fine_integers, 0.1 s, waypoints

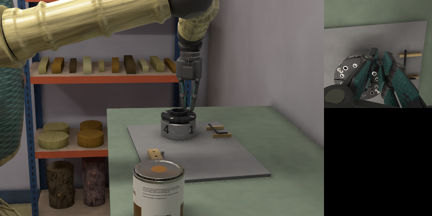R 697 121 97, 0 0 -100, 93 -37 0, 13. Base. Camera 300 -1291 517, 21 94 -29, 98 -21 2
69710,12136,9703,25977,17637,29,1301,0,0,0

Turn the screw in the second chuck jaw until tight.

69709,12126,9690,26109,17429,42,1301,59,0,5
